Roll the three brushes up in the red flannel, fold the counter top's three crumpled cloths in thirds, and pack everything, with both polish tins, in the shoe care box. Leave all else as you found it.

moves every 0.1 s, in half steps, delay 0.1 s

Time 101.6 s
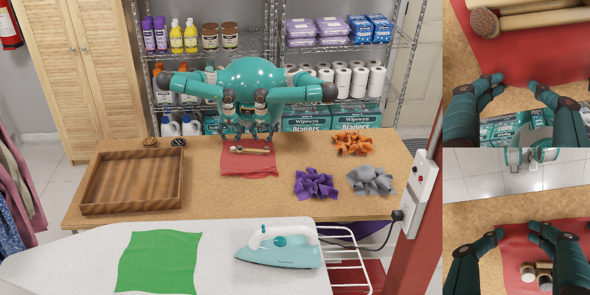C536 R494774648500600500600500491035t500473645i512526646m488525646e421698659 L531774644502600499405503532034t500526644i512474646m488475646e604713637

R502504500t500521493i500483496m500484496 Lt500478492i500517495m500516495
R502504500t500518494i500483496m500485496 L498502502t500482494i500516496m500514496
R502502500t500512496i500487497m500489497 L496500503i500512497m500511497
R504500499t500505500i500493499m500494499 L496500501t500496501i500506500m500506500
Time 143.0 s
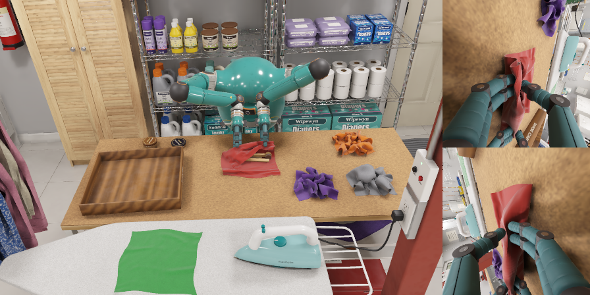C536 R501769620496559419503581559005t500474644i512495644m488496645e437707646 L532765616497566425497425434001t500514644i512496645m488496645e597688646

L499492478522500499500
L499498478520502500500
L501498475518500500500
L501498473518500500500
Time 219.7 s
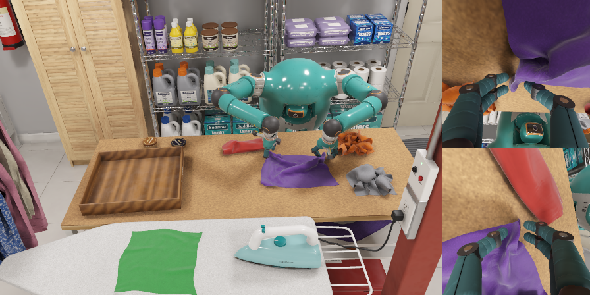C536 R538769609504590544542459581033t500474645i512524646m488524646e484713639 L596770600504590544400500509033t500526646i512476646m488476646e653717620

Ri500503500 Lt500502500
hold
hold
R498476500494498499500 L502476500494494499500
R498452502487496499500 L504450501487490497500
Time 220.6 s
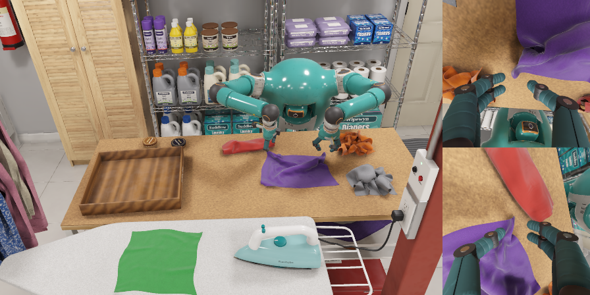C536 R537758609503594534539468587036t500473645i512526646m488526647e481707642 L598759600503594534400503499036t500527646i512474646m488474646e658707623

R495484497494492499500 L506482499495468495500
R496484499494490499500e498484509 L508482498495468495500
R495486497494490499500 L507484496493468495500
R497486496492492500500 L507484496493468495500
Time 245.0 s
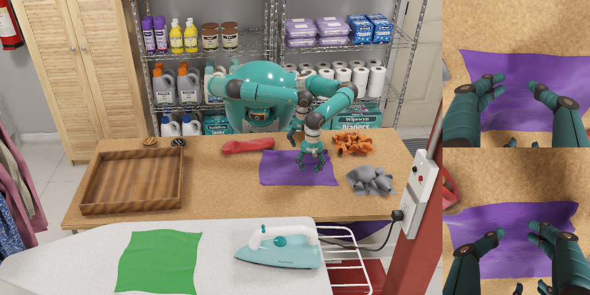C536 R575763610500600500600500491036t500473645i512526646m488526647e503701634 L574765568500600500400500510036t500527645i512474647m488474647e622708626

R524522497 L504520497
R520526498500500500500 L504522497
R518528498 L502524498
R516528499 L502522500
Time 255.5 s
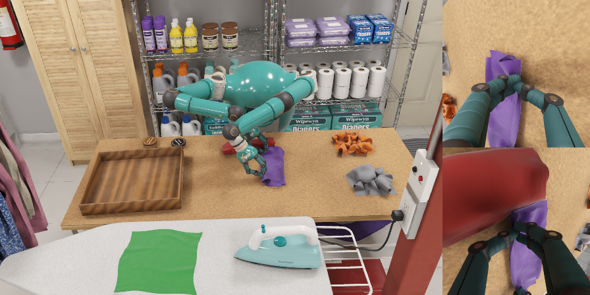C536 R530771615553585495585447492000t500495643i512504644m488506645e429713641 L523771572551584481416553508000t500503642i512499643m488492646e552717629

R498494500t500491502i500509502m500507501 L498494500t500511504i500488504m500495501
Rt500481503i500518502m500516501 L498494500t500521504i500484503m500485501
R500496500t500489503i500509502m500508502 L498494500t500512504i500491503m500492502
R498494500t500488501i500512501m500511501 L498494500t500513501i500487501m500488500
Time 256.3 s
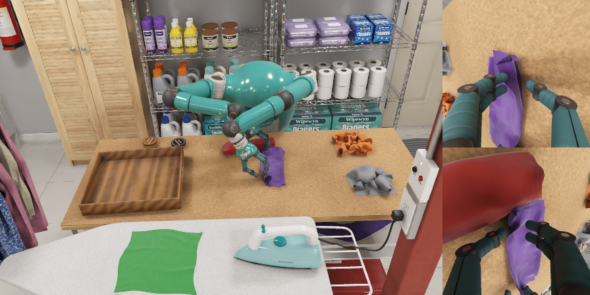C536 R530765614548588495587452492035t500474646i512526646m488525646e431708641 L522765573546587481413548508035t500527646i512475646m488474647e555712628

R502464502502500518500 L507462505502500518500
R498468500501500516500 L509470504503500516500
R496470501501500516500 L513472503507498515500
R493472504503500514500 L521472504507498515500
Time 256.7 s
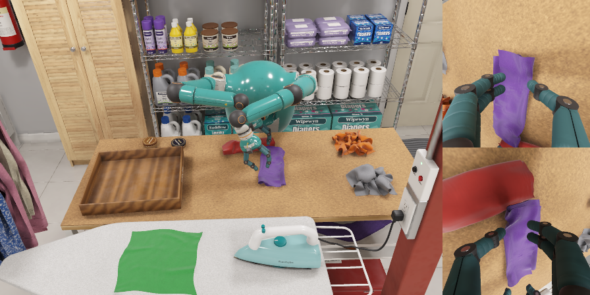C536 R529759615538593496592462492035t500473646i512526646m488526647e436702640 L524759574536592483408538509036t500527646i512474646m488474647e565706626

R489472504503500514500 L530472506507500513500
R483474506501500514500 L536474507507500513500
R479474506501500514500 L542476506507498513500e565474497
R473476508501500514500 L550476506505498513500
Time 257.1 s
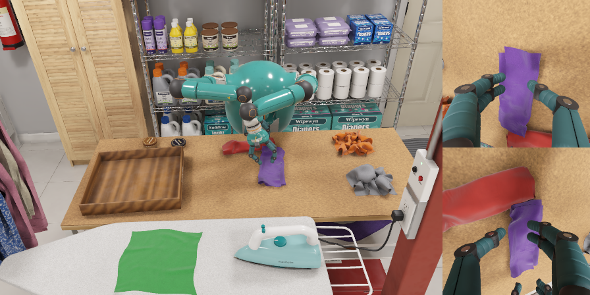C536 R526753616528596497596472491035t500473646i512526646m488526647e438698641 L530753575527596488405528510036t500527646i512474646m488474647e578700624

R469476510501500514500 L557476507505498513500
R468478511501500514500e495478515 L563478507507498513500
R464480512503500514500e492478518 L567480506507500513500
R458482515503500514500 L575482507507500513500
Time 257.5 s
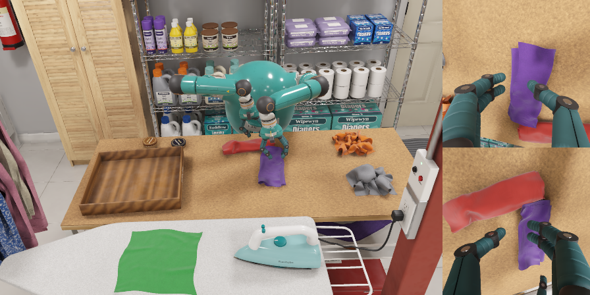C536 R519748618518598498598482491035t500473646i512526646m488526647e437693644 L543748576517598492402518510036t500527646i512474646m488474647e596696625

R454484516501500514500 L581484508507498513500
R452484516501500514500 L586486509507498513500
R450486517501500514500 L591488507507500513500
R447490519501500514500 L596490509507500513500
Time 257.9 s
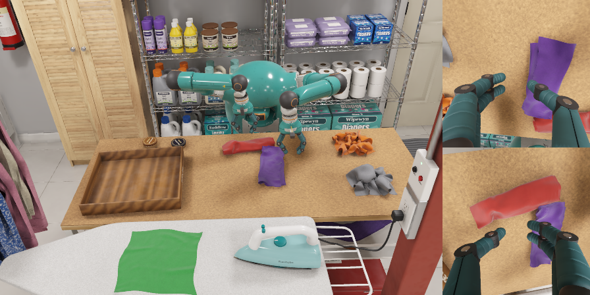C536 R507744622506600499599493491035t500473646i512526646m488526647e433692648 L563744578506600497401506510036t500527646i512474646m488474647e616697628

R449492519503500514500 L594492509507498513500
R468496511502500510500 L558496506
L519498502502500502500
L500500500
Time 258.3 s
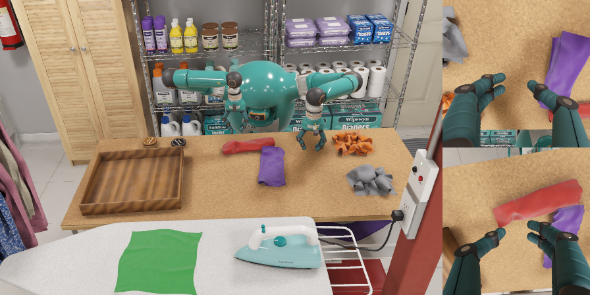C536 R500743625500600500600500491035t500473646i512526646m488526647e430692651 L576743580500600500400500509036t500527646i512474646m488474647e628699632

hold
hold
hold
B500502500
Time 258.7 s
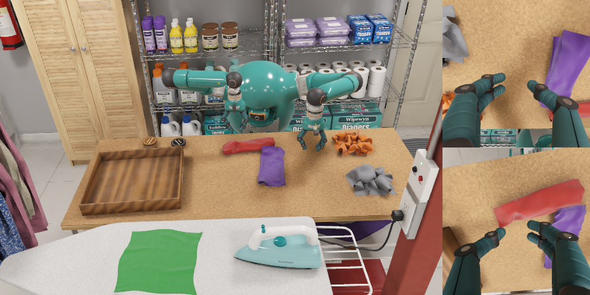C536 R500743624500600500600500491035t500473646i512526646m488526647e430692651 L576743580500600500400500509036t500527646i512474646m488474647e627699632

B499505500
B499508500
B498511500
B497515500
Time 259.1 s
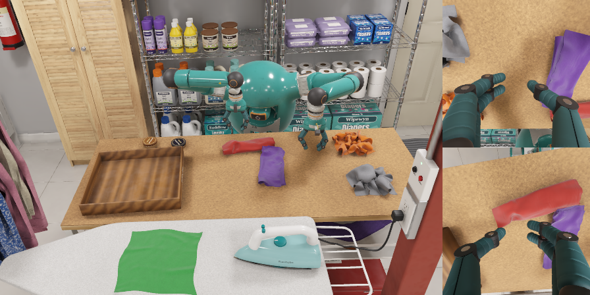C536 R502743625500600500600500491035t500473646i512526646m488526647e433692651 L578743580500600500400500509036t500527646i512474646m488474647e630699633

B497518500
B497520500
B496523501
B496526501
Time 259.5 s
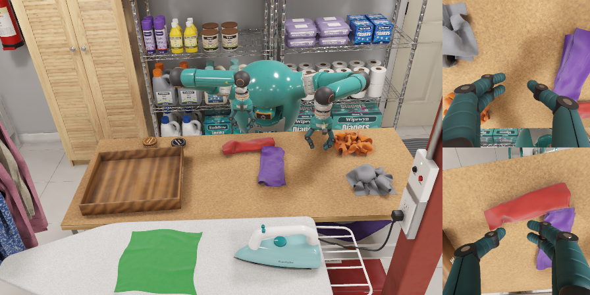C536 R511743626500600500600500491035t500473646i512526646m488526647e442692652 L587743581500600500400500509036t500527646i512474646m488474647e639699634

B496528500
B495530500
B494532500
B494534500
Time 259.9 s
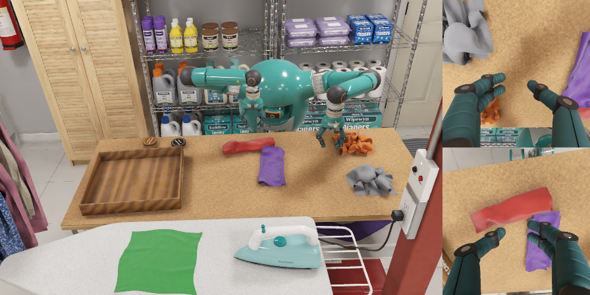C536 R525743627500600500600500491035t500473646i512526646m488526647e455692653 L601743582500600500400500509036t500527646i512474646m488474647e653699635

B494536500
B494537501
B494538501
B494538500
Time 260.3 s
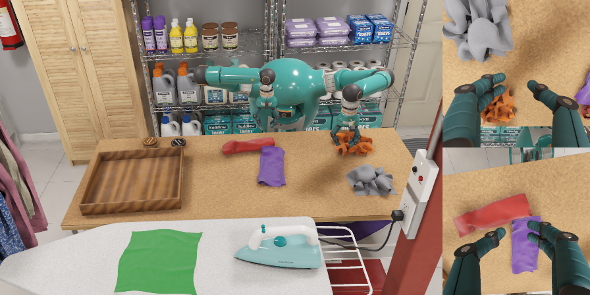C536 R540743629500600500600500491035t500473646i512526646m488526647e472692655 L616743584500600500400500509036t500527646i512474646m488474647e669699637

B494539500
B494539501
B494539501
B494538500
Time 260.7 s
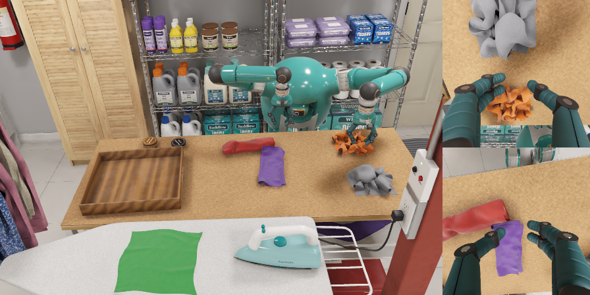C536 R557743630500600500600500491035t500473646i512526646m488526647e489692657 L633743586500600500400500509036t500527646i512474646m488474647e686699639

B494537500
B494536500
B494536500
B494534501
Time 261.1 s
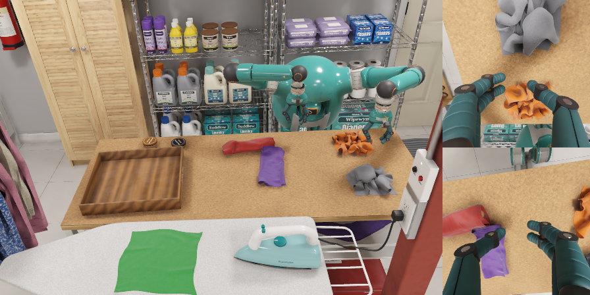C536 R575743632500600500600500491035t500473646i512526646m488526647e505692658 L652743588500600500400500509036t500527646i512474646m488474647e703699641

B495532501
B495530500
B495528500
B496525500
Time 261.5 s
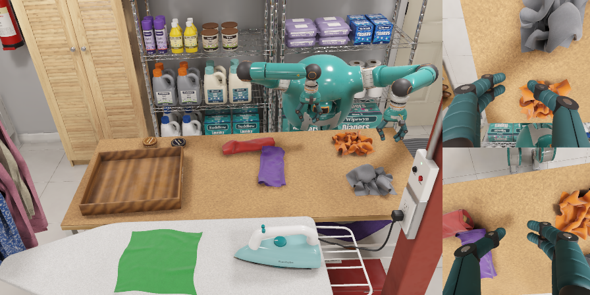C536 R588743634500600500600500491035t500473646i512526646m488526647e519692660 L664743589500600500400500509036t500527646i512474646m488474647e716699643

B497523500
R498500498 B497520500
B497517501
B497514501
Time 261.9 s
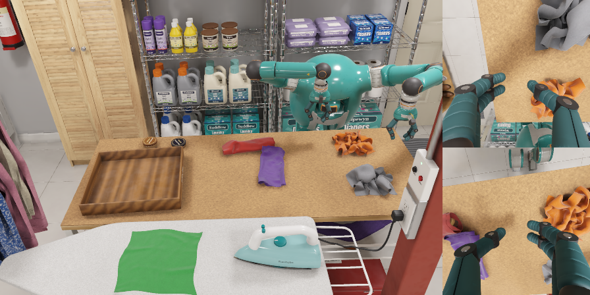C536 R597743635500600500600500491035t500473646i512526646m488526647e528692661 L674743590500600500400500509036t500527646i512474646m488474647e725699644

B498511500
B499507500
B500504500
hold
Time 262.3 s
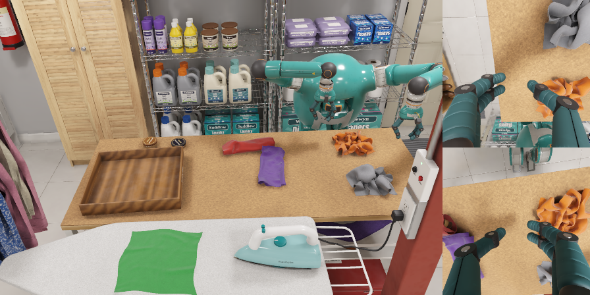C536 R602743635500600500600500491035t500473646i512526646m488526647e532692661 L678743591500600500400500509036t500527646i512474646m488474647e729699644

hold
hold
R513500503500510500500t500505500i500496500m500495500 L465500509500512500500
R526502505500518500500 L430502517500524500500
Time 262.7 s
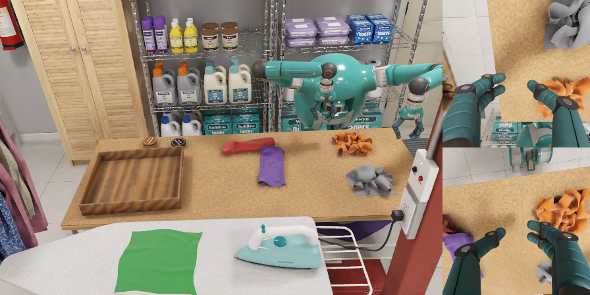C536 R602743635500600500600500490035t500473646i512526646m488526647e532691661 L678743591500600500400500509036t500527646i512474646m488474647e728698643

R530504506500522500500i500496500m500495500 L418502519500530500500
R529506504500522500500t500502499i500499500m500498499 L423502520500530500500
R529508504500522500500t500505498i500497499m500496499 L428504519500530500500
R528508506500522500500t500501500i500498500m500499500 L430506519500528500500
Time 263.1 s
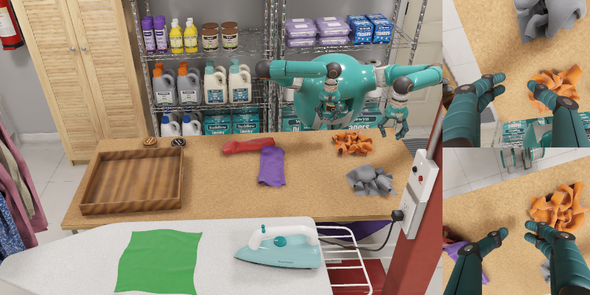C536 R609744636499600500596501472025t500479645i512522646m488520646e538690658 L658744596501600500406501534036t500527646i512474646m488474647e718698639

R526510505500522498500t500499501 L434506516500528502500e457496489
R526512505500522498500t500498501 L436506515500528502500
R524512505500522500500 L440506517500528500500
R523512503500522500500e522488495 L444508516500530500500
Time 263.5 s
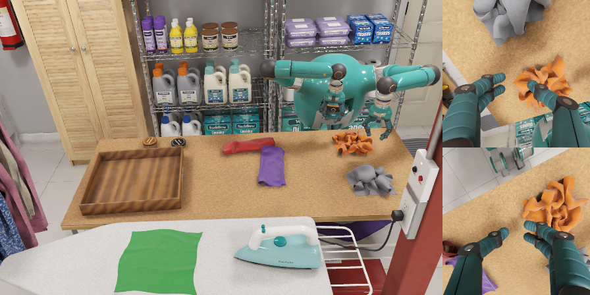C536 R615747638500600500590500457024t500479646i512520646m488520647e542689656 L644745600500600500415500553036t500527646i512474646m488474647e708698637

R521514502500522500500 L450510515500530500500
R521514504500522500500 L452510514500528502500
R519516504500522500500 L454510514500528502500
R519516502500522498500 L457510511500530500500
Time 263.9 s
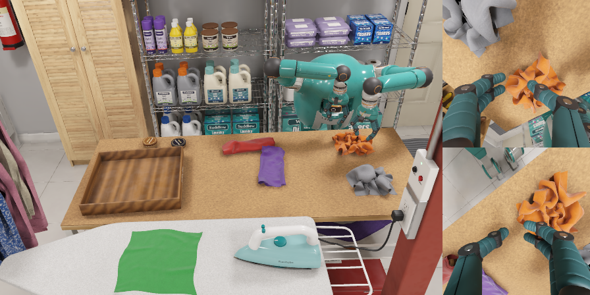C536 R619750638500600500583501444024t500479645i512520646m488520647e546687654 L635747603500600500427500569036t500527646i512474646m488474647e701699635

R517518503500522500500 L461512510500530500500
R517518503500522500500 L466512511500528500500
R516518501498516500500 L469516510500522500500
R515520501498512500500 L471520510500518500500
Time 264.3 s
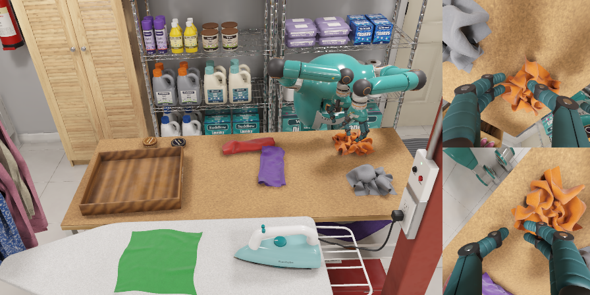C536 R623754639500600500571500430024t500479645i512520646m488520647e550687653 L626750605500600500445500584036t500527646i512474646m488474647e694701634

R515524501500510500500 L473526510500516500500
R513526501500510500500 L477530509498514502500
R510528500500512498500 L481536508500514502500
R510528500500510498500e511502494 L485534507500514500500
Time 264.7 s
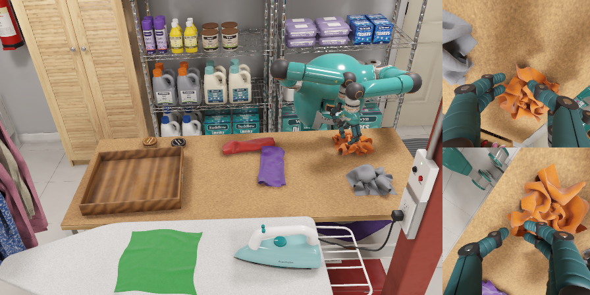C536 R626759639500600500566500425024t500479645i512520646m488520647e553689650 L621756607500600500454500589036t500527646i512474646m488474647e691705633

R506518501500506500500 L491522504
L496508501500504500500
L500500500
hold
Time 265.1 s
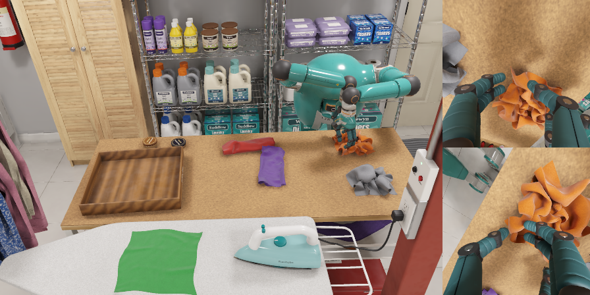C536 R627762639500600500563500423024t500479645i512520646m488520647e554688650 L619759608500600500459500591036t500527646i512474646m488474647e690706632

hold
hold
R496518501 L500520498
R492536502 L500540498
R492540502 L500544498
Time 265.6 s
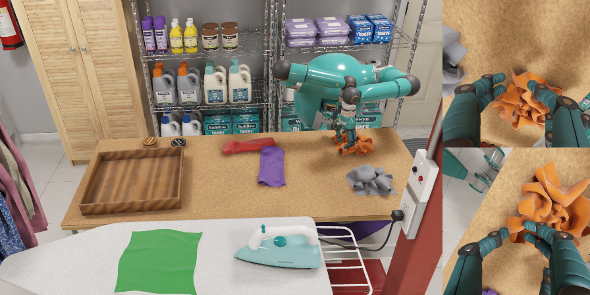C536 R626764639500600500563500423024t500479645i512520646m488520647e553690649 L619762608500600500459500591036t500527646i512474646m488474647e690708631

R494534501 L500534498e504512497
R498528502 L500526500e498504498
R500522500 L500520500
R500518500 L500516500
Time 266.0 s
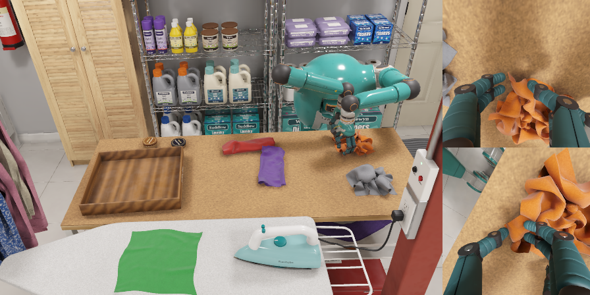C536 R625771639500600500563500423024t500479645i512520646m488520647e553693648 L619769607500600500459500591036t500527646i512474646m488474647e690710631

R500514500 L500512500
R500508500 L500506500
hold
Rm500501500
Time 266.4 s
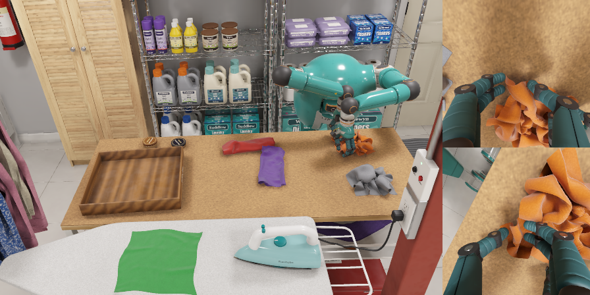C536 R625774639500600500563500423024t500479645i512520646m488520646e554694647 L619771607500600500459500591036t500527646i512474646m488474647e691711631

Ri500501500m500501500 Lt500497500i500503500m500503500
Rt500504499i500498500m500498500 Lt500494498m500504499
Rt500502500m500499500 Lt500489497i500508499m500509498
Rt500503499m500498500 Lt500486495i500510497m500511497
Rt500501500i500498500m500498500 Lt500488496i500510497m500510497
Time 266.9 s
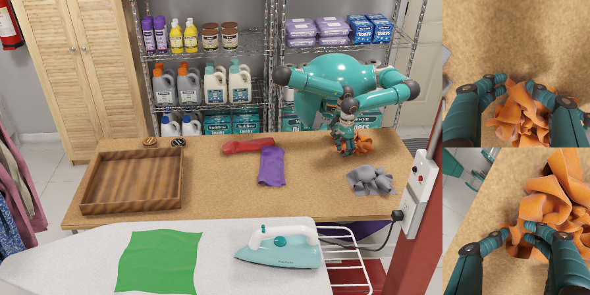C536 R625774639500600500563500423021t500481645i512519646m488519646e554694647 L619771607500600500459500591020t500518643i512481645m488481645e691711631

Rt500502500 Lt500491498i500508498m500508498
Rt500506498i500496499m500495499 Lt500497500i500504500m500504500
Rt500501500i500499500m500499500 Lt500501502i500500501m500500501
Rt500504499i500496499m500496499 Lm500499502
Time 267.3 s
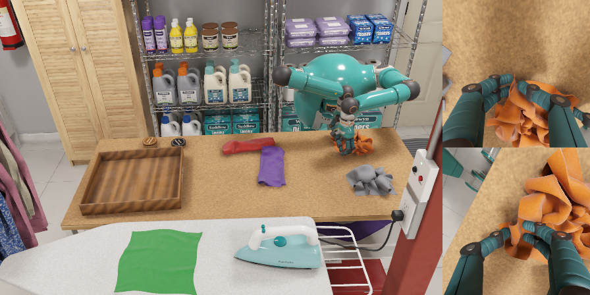C536 R625774639500600500563500423014t500485644i512516646m488516646e554694647 L619771607500600500459500591006t500510642i512487644m488488644e691711631

Rt500499501i500500501m500499500 Lt500503502i500498501
Rt500504499i500496499m500496499 Lt500503502i500498501m500498501
Rt500509497i500493498m500492498 Lt500503502
Rt500512495i500491497m500490497 Lt500501501i500500501m500500501
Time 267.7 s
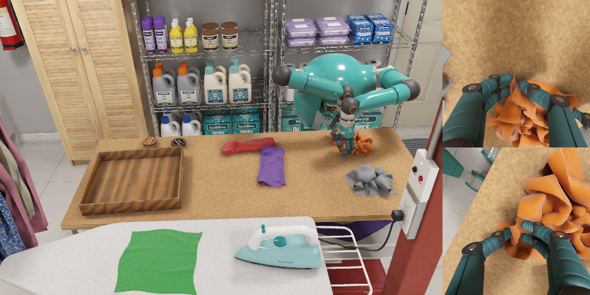C536 R625774639500600500563500423008t500488644i512513645m488513645e554694647 L619771607500600500459500591011t500514644i512485645m488486645e691711631

R500502500t500510496i500492497 Lt500498500i500502500m500502500
Rt500508497i500493498m500493498 Lt500495498i500504499m500504499
Rt500506498 Lt500490496i500508498m500508497
Rt500508497i500491497m500494498 Lt500487494i500511496m500511496
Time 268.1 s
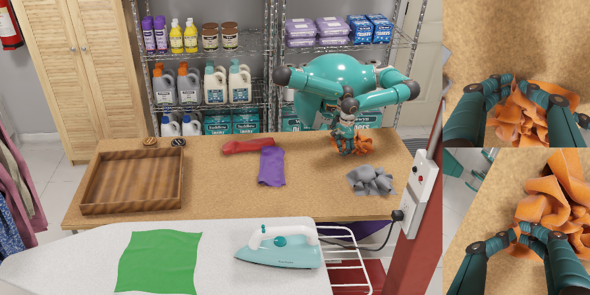C536 R625774639500600500563500423000t500494642i512510645m488508644e554694647 L619771607500600500459500591000t500508642i512490644m488490644e691711631

Rt500510496i500489496m500492497 Lt500485493i500513495m500513495
Rt500512494i500487495m500490496 Lt500487494i500511496m500511496
Rt500514493i500486494m500488495 Lt500487494m500511496
Ri500485494 Li500511495m500512495
Rt500515492m500488494 Lt500486493m500513495
Rm500487494 Li500512495
hold
Ri500485493
Lt500485492m500514494
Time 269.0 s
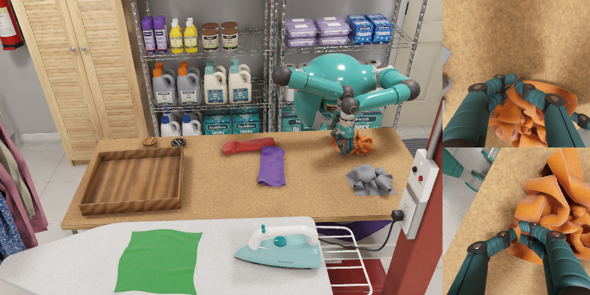C536 R625774639500600500563500423000t500495642i512510645m488507644e554694647 L619771607500600500459500591000t500504642i512494644m488493645e691711631

hold
R500500500
R500492500 L500490500i500513494
R500480500 L500480498
R500472500e498482511 L500474498
R500470500 L500472498500498500500
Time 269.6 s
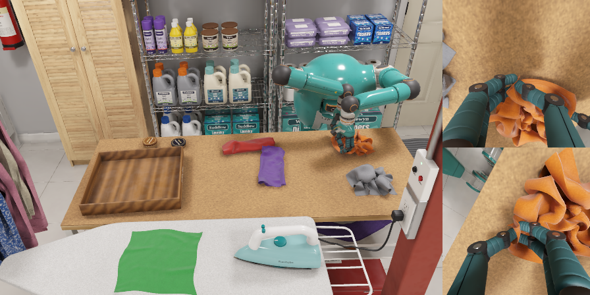C536 R625770640500600500563500423000t500495642i512510645m488507644e553692648 L619767607500600500459500591000t500504642i512494644m488493645e690710631

R500466500500498500500 L499466496500494500500
R498462500500494500500 L497464495500490500500
R495456503500494500500 L494462493500488500500
R493454506500494500500 L494458491500488500500
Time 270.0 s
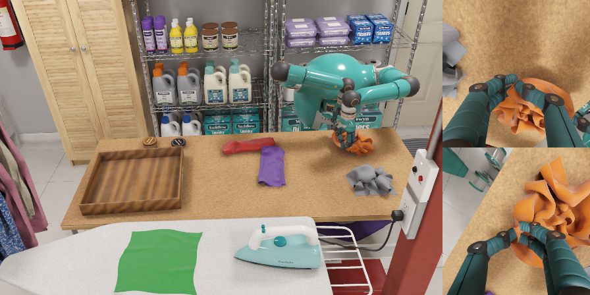C536 R624761640500600500566500425000t500495642i512510645m488507644e551689651 L619759606500600500452500588000t500504642i512494644m488493645e689706632

R493450506500494500500 L493454487500490500500
R491446506500494500500 L492452483500490500500
R489442508500494500500e484492513 L492450481500488500500
R488444509e486496509 L490450482500488500500
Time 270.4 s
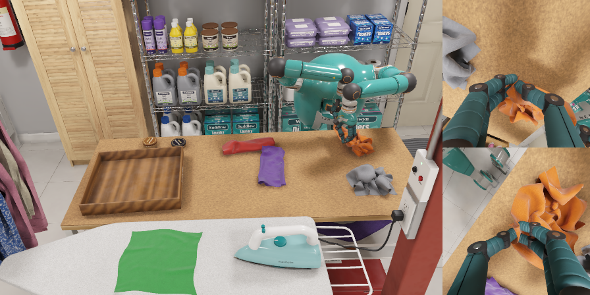C536 R622749642500600500569499428000t500495642i512510645m488507644e548686654 L617748602500600500445499584000t500504642i512494644m488493645e684702634

R491464504502498502500 L494468489
R498488500
hold
L500500498
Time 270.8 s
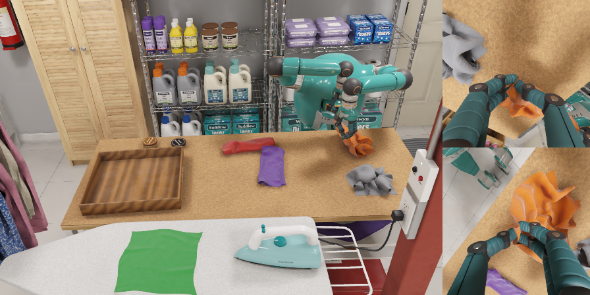C536 R622746642500600500570501428000t500495642i512510645m488507644e548686654 L617746601500600500444500583000t500504642i512494644m488493645e682700635

hold
hold
hold
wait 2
R505474503499498496500 L505474497499498504500
